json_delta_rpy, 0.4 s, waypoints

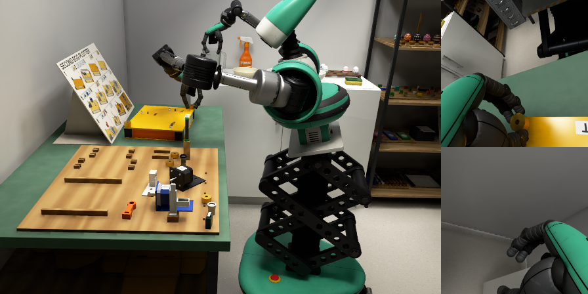R 476 -417 1052, 0 0 -100, 98 -20 0, 40, tips 15 19 125, 23 74 126, 6 74 125, -10 40 66, -22 39 60. L 467 -3 908, 0 0 -100, 82 58 0, 15, tips 16 -32 124, 24 -63 125, 6 -61 124, -10 -43 56, -22 -42 51. Base. Camera 63 1509 1378, 17 -91 -38, -98 -20 3

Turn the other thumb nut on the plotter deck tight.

{"right": {"position": {"x": -1.2, "y": -0.7, "z": 0.3}, "rotation": {"roll": 0.0, "pitch": -0.1, "yaw": 0.0}, "grip": 0.42, "thumb": {"thumb_x": 0.3, "thumb_y": 0.3, "thumb_z": -0.1}, "index": {"index_x": 0.0, "index_y": 0.2, "index_z": 0.0}, "middle": {"middle_x": 0.0, "middle_y": 0.1, "middle_z": 0.0}, "ring": {"ring_x": -0.8, "ring_y": -0.5, "ring_z": 0.0}, "little": {"little_x": 0.2, "little_y": 0.0, "little_z": 0.1}}, "left": {"position": {"x": -5.6, "y": -2.5, "z": 1.6}, "rotation": {"roll": 0.1, "pitch": 0.0, "yaw": -11.5}, "grip": 0.00, "thumb": {"thumb_x": 1.9, "thumb_y": -29.5, "thumb_z": -12.9}, "index": {"index_x": -2.3, "index_y": 13.4, "index_z": -4.8}, "middle": {"middle_x": -0.5, "middle_y": 8.9, "middle_z": -4.2}, "ring": {"ring_x": -0.4, "ring_y": 0.6, "ring_z": 0.5}, "little": {"little_x": 0.4, "little_y": 0.0, "little_z": -0.1}}}
